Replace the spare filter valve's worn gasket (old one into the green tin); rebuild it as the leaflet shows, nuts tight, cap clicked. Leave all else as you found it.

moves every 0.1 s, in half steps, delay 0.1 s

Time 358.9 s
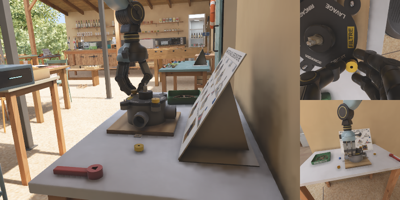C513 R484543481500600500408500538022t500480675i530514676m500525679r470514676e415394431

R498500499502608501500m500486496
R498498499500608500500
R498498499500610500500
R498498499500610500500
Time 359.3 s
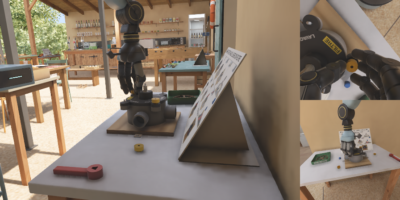C513 R484542481500600500459500591022t500480675i530511675m500526679r470512675e413391441

R497498501501608498500
R497500501500608500500
R497498501500608500500
R499500502500608500500
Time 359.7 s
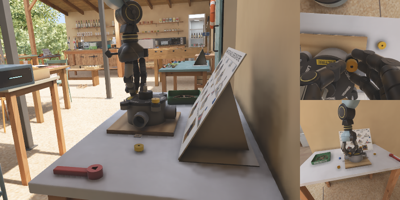C513 R483542481500600500534500594022t500480675i530511675m500526679r470511675e410388450

R499498502500608500500
R499500502500610500500
R501500503500610500500
R501498503500608500500
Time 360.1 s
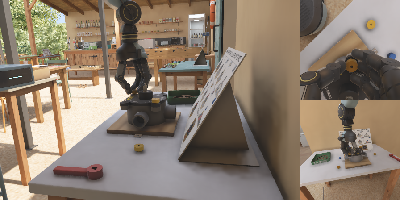C513 R482543481500600500590500545022t500480675i530511675m500525679r470511675e408387460

R502498501500608500500
R502500501500608500500e487502553
R502500501500610500500
R502500501500610500500
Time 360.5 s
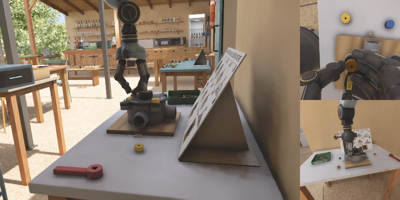C513 R482542482500600500595500470022t500480675i530511675m500525679r470511675e406387470

R503500499500608500500
R503500499500608500500
R503500499500608500500
R503500499500608500500
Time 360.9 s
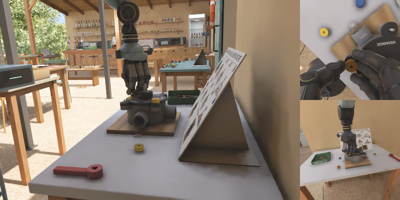C513 R483543482500600500548500412022t500480675i530511675m500525679r470511675e404388479

R503500499500608500500
R504500498500608500500
R502500497502608501500
R502500497502608501500
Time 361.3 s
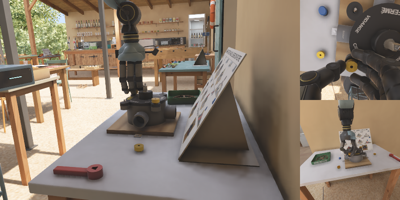C513 R484543482500600500474500403022t500480675i530511675m500525679r470511675e402391489

R502500497500608500500
R502500497500606500500e489522561
R501500498500600500500
R501500498500568500500
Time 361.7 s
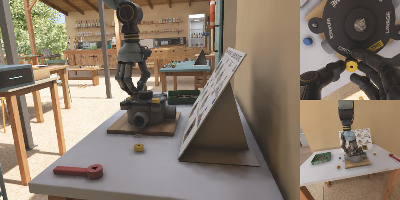C513 R484543482500600500415500448022t500480675i530511675m500525679r470511675e401394499

hold
hold
R500500500500500500500
hold
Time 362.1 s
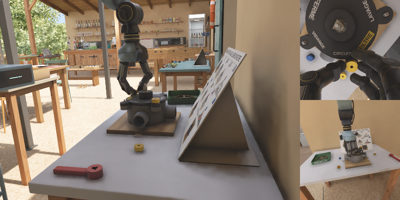C513 R484543482500600500403500475022t500480675i530511675m500525679r470511675e400396504

hold
R498498499500498500500t500506498m500492498
R498498499500490500500t500501500m500499500
R497500501500456500500t500499500i500501500m500501500r500501500
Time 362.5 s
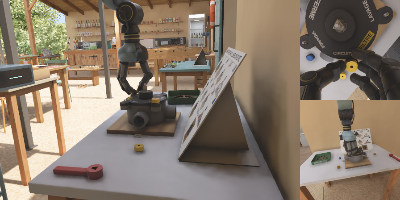C513 R484542482500600500403500475023t500480675i530511675m500526679r470511675e400396504

R497500501500420500500
R497500501500398500500t500499499i500502500m500501499r500502500
R497498501500392500500i500502500r500502500
R497498501498392499500t500496499i500505500m500505500r500505500
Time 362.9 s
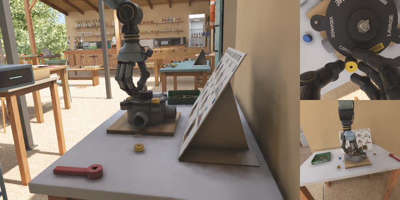C513 R484543482500600500431500427026t500477675i530513675m500527679r470513675e401394498

R497498501501392498500t500492500i500512502m500505500r500511502
R497500501500392500500t500491500i500512502m500502499r500512502
R497500498500392500500t500495501i500510502m500499499r500510502
R497498501500390500500t500499501m500497500
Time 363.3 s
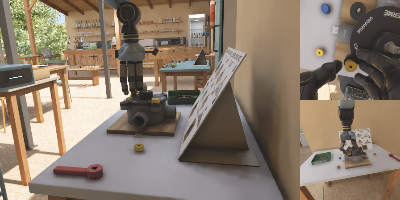C513 R483543482500600500501500400037t500470675i530523677m500530678r470523677e403390487

R497498498500392500500m500498500
R498500496500392500500
R497500498500392500500m500499500
R498500499500392500500
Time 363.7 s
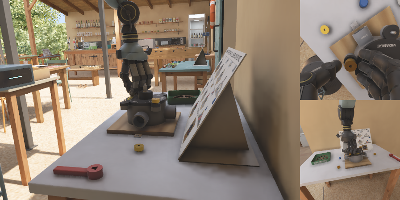C513 R483543482500600500570500428035t500470676i530527678m500528678r470527678e404388477

R499498497500392500500
R499500497500392500500
R499500497500392500500r500501500
R499500497500392500500i500501500
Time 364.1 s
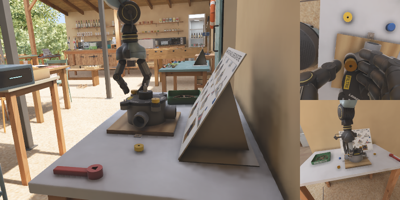C513 R483542481500600500600500497034t500470676i530527678m500528678r470527678e406387468

R501500498500392500500
R502500497500392500500
R502500497500392500500
R501500498500392500500
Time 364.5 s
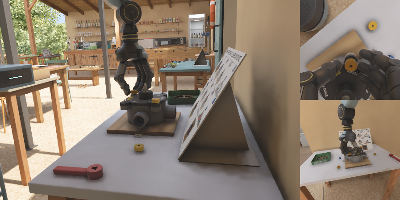C513 R483542481500600500574500567034t500470676i530528678m500528678r470528678e408387458

R501500498498392499500e509506461
R501500498498392499500
R502500501499392502500
R503500499499392502500
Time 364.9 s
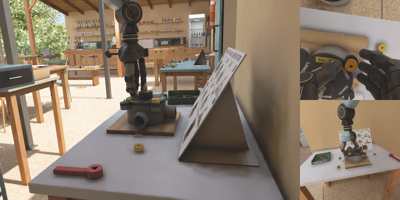C513 R483542481500600500507500600034t500470676i530528678m500528678r470528678e410389449

R503500499500392500500
R500500500500392500500
R500498500500392500500
R502500501500392500500
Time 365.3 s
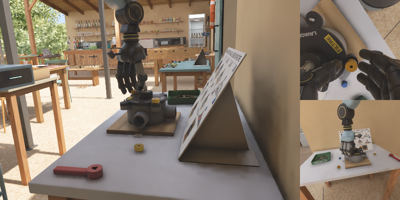C513 R484542481500600500436500577034t500470676i530528678m500528678r470528678e413391439

R501500503500394500500
R501500503500396500500
R501500503500414500500
R502500501500452500500
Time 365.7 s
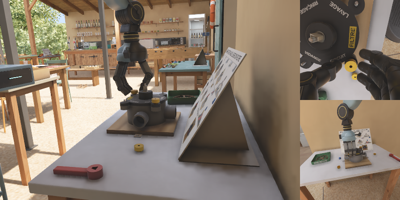C513 R484542481500600500401500514034t500470676i530528678m500528678r470528678e416395429

hold
hold
hold
R500500500500502500500t500502500i500499500m500498500r500499500
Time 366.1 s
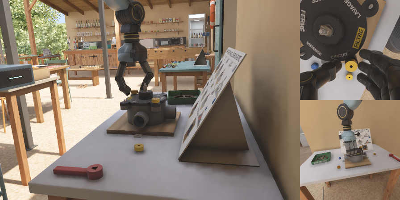C513 R484542482500600500400500501034t500470676i530528678m500528678r470528678e417397426

R500500500500504500500t500505500i500496500m500495500r500496500
R500500500500504500500t500509500i500492500m500492500r500492500
R501500498500504500500t500505500i500490500m500499500r500490500
R501500498500504500500t500506500i500496500r500496500
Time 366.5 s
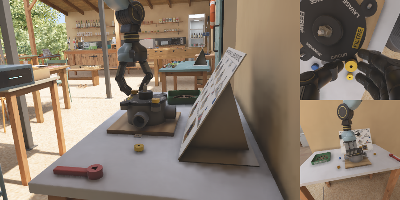C513 R484542482500600500400500503026t500476676i530523678m500525679r470523678e417397426

R501500498500512500500t500501500i500495500r500495500
R500500500501542498500t500503499i500500499m500495499r500500499
R498500499501578498500t500508497i500498499m500492498r500498499
R498500499500600500500t500512495i500496498m500489497r500496498
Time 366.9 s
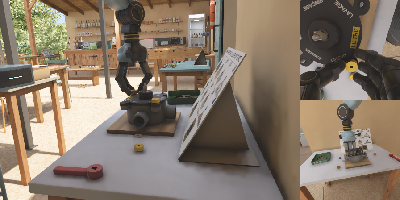C513 R484542481500600500403500523024t500478676i530518677m500526679r470518677e416396428

R499500497500608500500t500512495
R499498497500608500500t500512495i500496499m500489497r500496499
R497498498500608500500t500511496
R497498498502608501500
